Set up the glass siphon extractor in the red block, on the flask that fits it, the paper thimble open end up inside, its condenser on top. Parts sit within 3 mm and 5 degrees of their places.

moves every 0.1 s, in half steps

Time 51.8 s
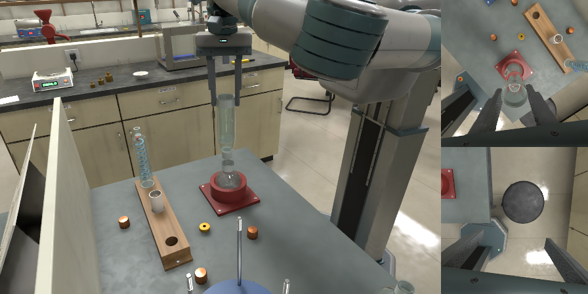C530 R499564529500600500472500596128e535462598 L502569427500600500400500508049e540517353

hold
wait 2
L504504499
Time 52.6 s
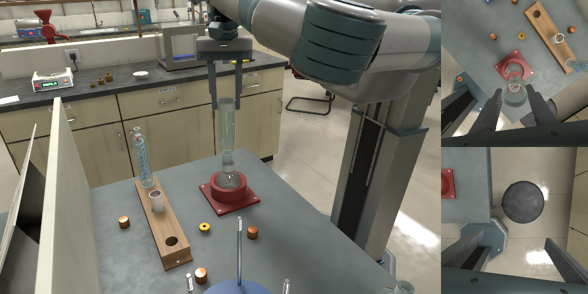C530 R499564529500600500472500596128e535462598 L502573428500600500400500508049e540519352

L504526499
L504526499
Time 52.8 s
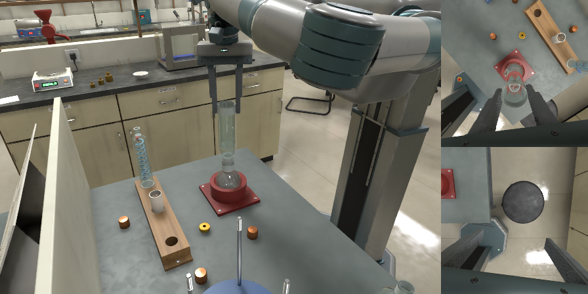C530 R499564529500600500472500596128e535462598 L502575428500600500400500508049e540520352

L504524499
L504520499
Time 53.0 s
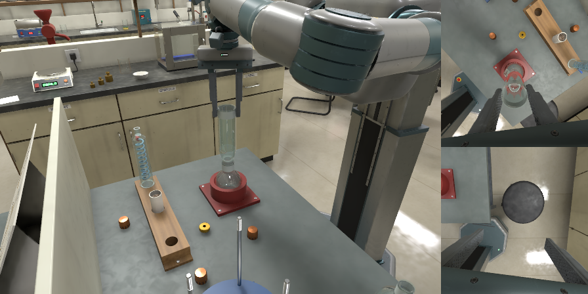C530 R499564529500600500472500596128e535462598 L502578428500600500400500508049e540522352

L502514500e498502502
Le498500502
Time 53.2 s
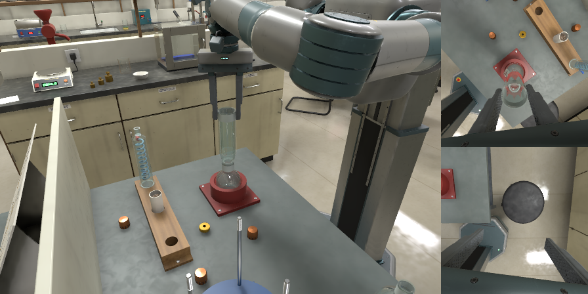C530 R499564529500600500472500596128e535462598 L502579428500600500400500508049e540523352

hold
hold
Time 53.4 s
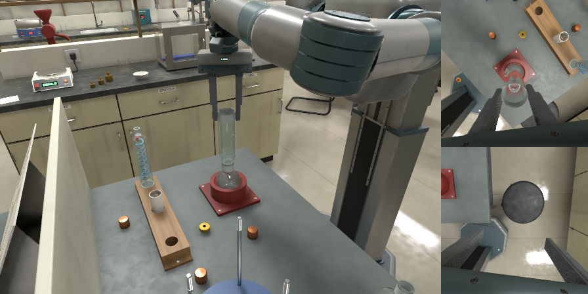C530 R499564529500600500472500596128e535462598 L502580428500600500400500508049e540522352

hold
L502500500500500500523
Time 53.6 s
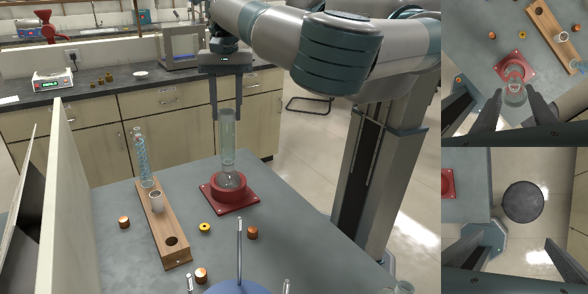C530 R499564529500600500472500596128e535462598 L502580428500600500400500508049e540522352

hold
hold
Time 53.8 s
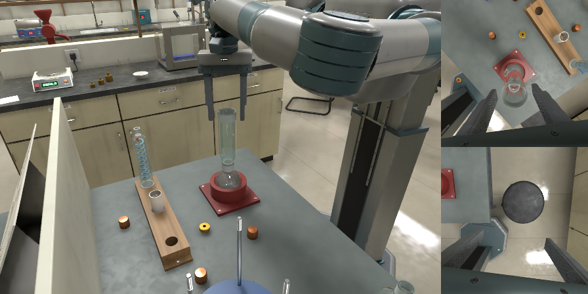C530 R499564529500600500472500596128e535462598 L502580428500600500400500508072e540522352

hold
L504492497
L504480497
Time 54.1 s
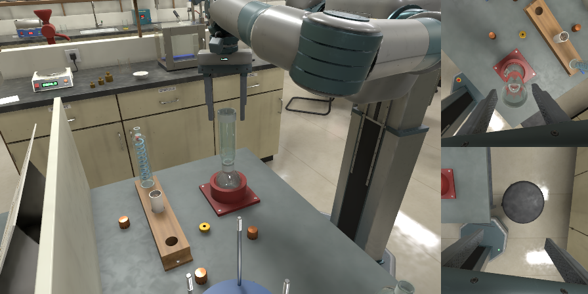C530 R499564529500600500472500596128e535462598 L502579428500600500400500508072e540522352

L502456498
L502430500
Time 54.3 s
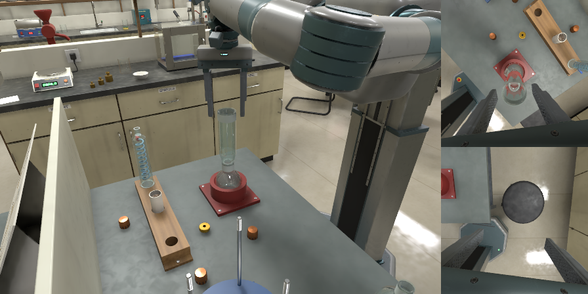C530 R499564529500600500472500596128e535462598 L502575427500600500400500508072e540520352

L493408495
L480396489e506424513
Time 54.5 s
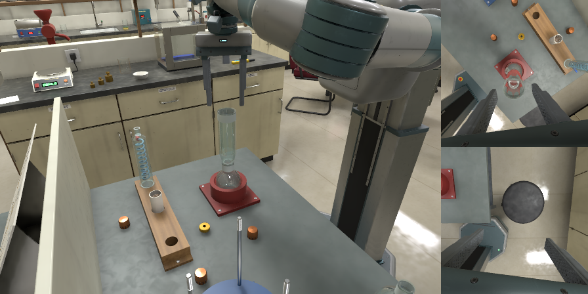C530 R499564529500600500472500596128e535462598 L501567427500600500400500508072e540516353

L460408478e509420515
L436432468e505440515
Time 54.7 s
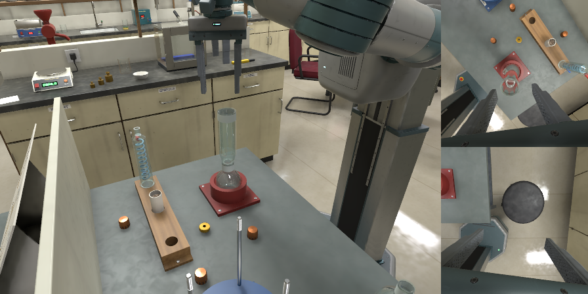C530 R499564529500600500472500596128e535462598 L497559425501600500400501508072e541509354

L416470457500500502486
L402508450
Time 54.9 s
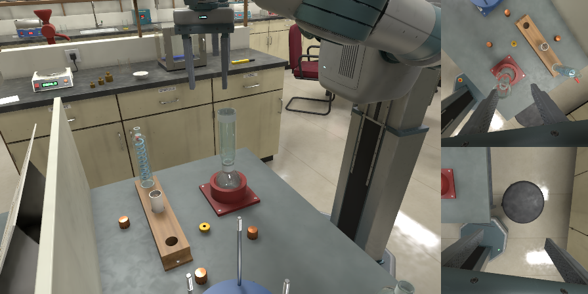C530 R499564529500600500472500596128e535462598 L489556422500600500400500508058e541505355

L398540446
L400564448
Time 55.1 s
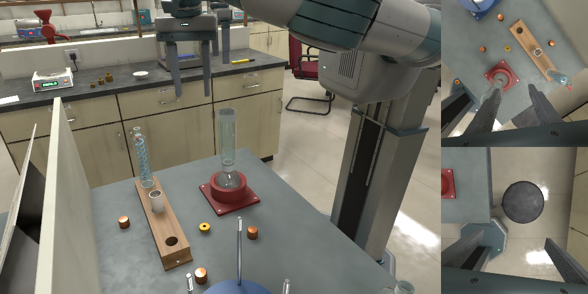C530 R499564529500600500472500596128e535462598 L480560417501600501400501508058e539508357

L407580453
L416592457
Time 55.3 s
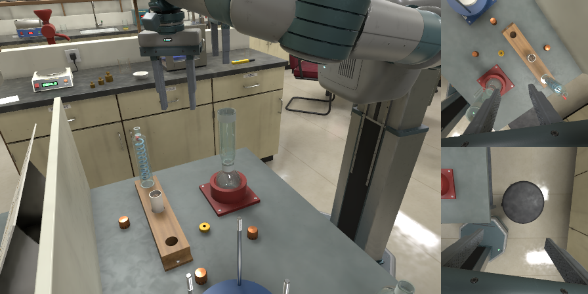C530 R499564529500600500472500596128e535462598 L471567413501600501400501508058e536512358

L424602460
L433610465
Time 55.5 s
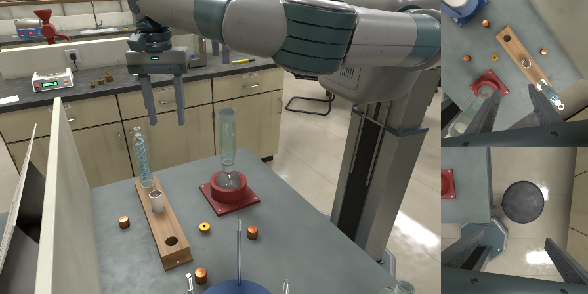C530 R499564529500600500472500596128e535462598 L464576410501600501400501508058e534517360

L442616467
L449620472
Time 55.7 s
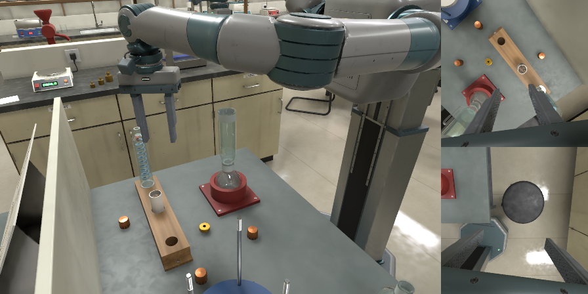C530 R499564529500600500472500596128e535462598 L459587407501600501400501508058e532523362

L458624477
L466626481
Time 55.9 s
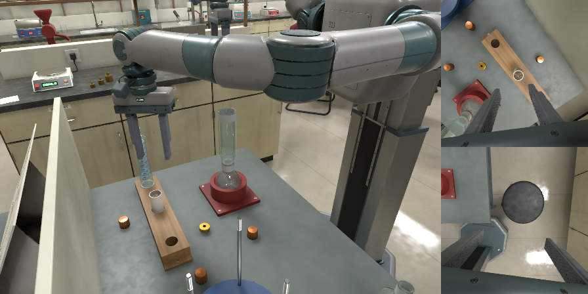C530 R499564529500600500472500596128e535462598 L455597405501600501400501508058e530529364

L478618488
L486604492498502502500
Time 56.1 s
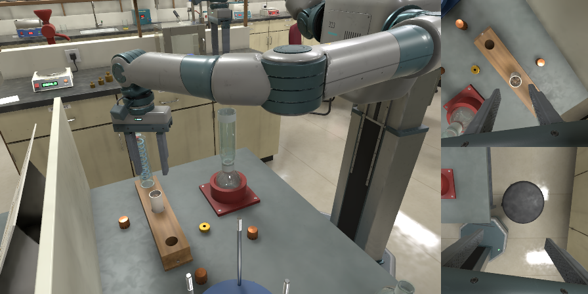C530 R499564529500600500472500596128e535462598 L453608404501600500400501508058e529535366

L495582495
L500556498
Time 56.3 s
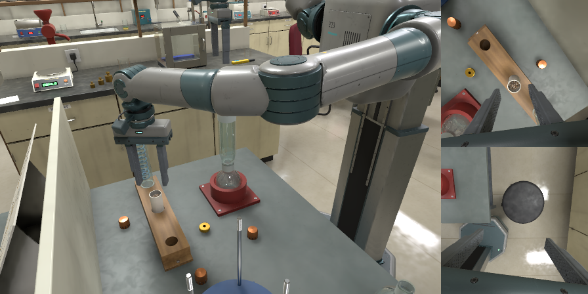C530 R499564529500600500472500596128e535462598 L452615404500600500400500509058e529539367

L502532500
L502512500
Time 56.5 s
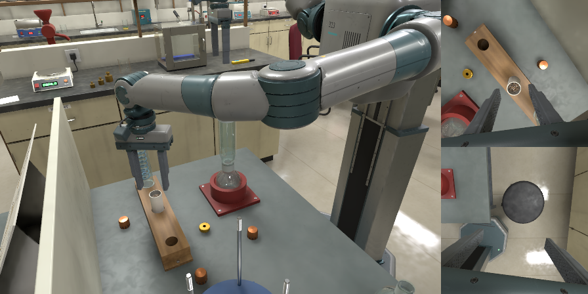C530 R499564529500600500472500596128e535462598 L452618404500600500400500509058e529541367

hold
hold
hold
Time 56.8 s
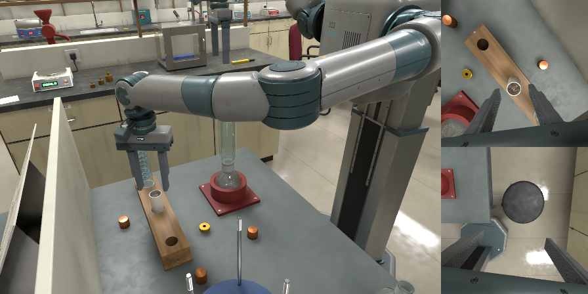C530 R499564529500600500472500596128e535462598 L452618404500600500400500509058e529542367

L504512499
L504526499500498500500
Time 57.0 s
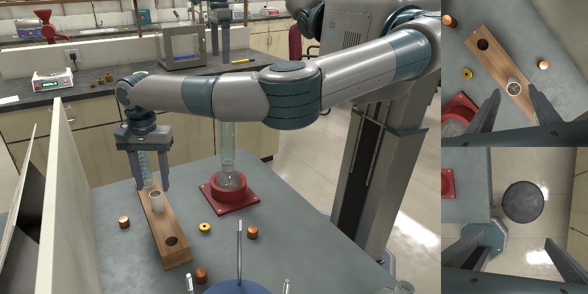C530 R499564529500600500472500596128e535462598 L452618404500600500400500509058e529542367

L506536499
L504532499
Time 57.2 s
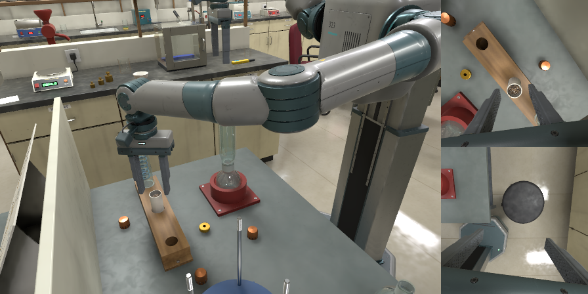C530 R499564529500600500472500596128e535462598 L452622404500600500400500508058e529544367

hold
L502508500
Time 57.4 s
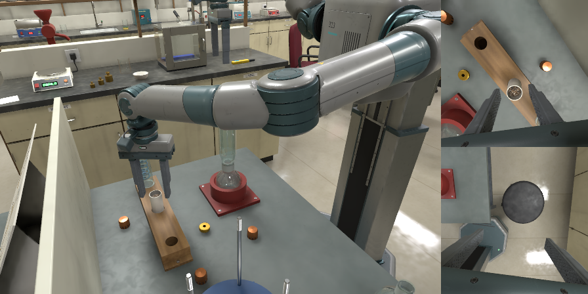C530 R499564529500600500472500596128e535462598 L452624404500600500400500508058e529545368

hold
L504498499500500500470
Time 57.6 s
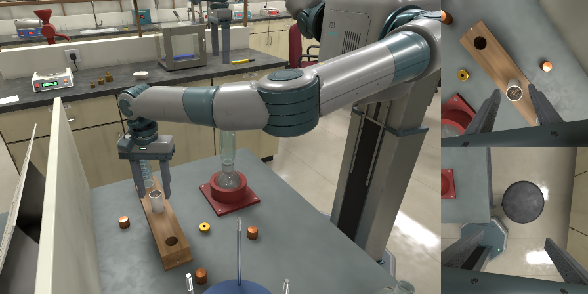C530 R499564529500600500472500596128e535462598 L452625404500600500400500508058e529545368

hold
hold
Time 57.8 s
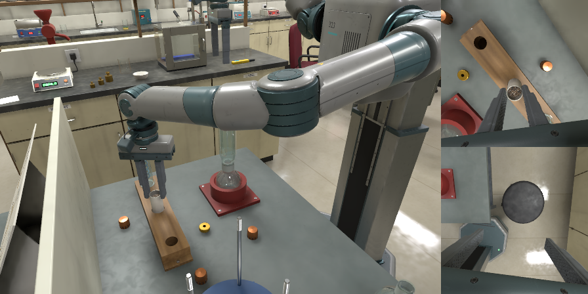C530 R499564529500600500472500596128e535462598 L452625404500600500400500508032e529545368

hold
L502496500
L502488500
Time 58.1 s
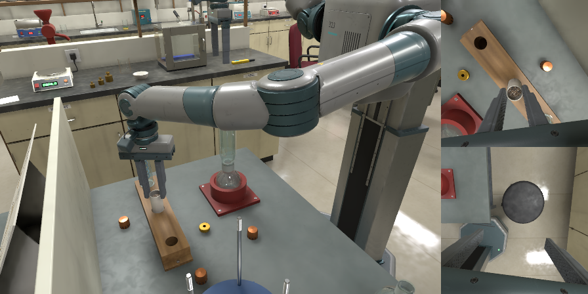C530 R499564529500600500472500596128e535462598 L452624404500600500400500508032e529545368

L502474500
L502452500
